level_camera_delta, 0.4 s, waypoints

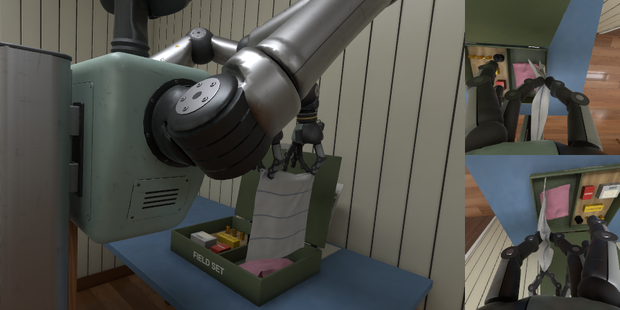R 105 123 780, 18 97 17, -68 0 73, 0, tips 0 -6 146, 23 78 146, 0 9 148, -23 78 145. L 246 124 906, 18 97 15, 68 -1 -73, 0, tips 0 13 146, 23 -78 145, 0 -4 146, -23 -77 145. Base. Camera 1266, 1 11 99, 100 -7 0

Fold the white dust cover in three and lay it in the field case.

R499508505t500518491i500500500m500473486r500500500 L498505505t500483492i500500500m500523487r500500500 B500500500
